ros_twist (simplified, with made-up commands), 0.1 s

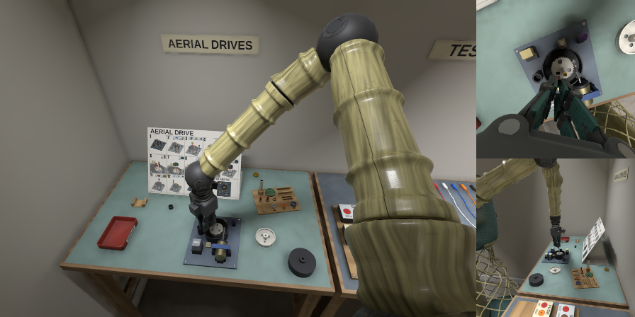R 618 -172 930, -1 -1 -100, -94 -34 1, 7. Base. Head -27 39. Camera 127 -40 1633, 68 -36 -64, -46 -89 0

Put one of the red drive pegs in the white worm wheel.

twist: {linear: {x: -0.002, y: 0.004, z: -0.044}, angular: {x: 0.00, y: 0.00, z: 0.00}}
gripper: {position: 0.000}
cmd_vel: {linear: {x: 0.000, y: 0.000}, angular: {z: 0.00}}
head: {pan: 0.00, tilt: 0.00}
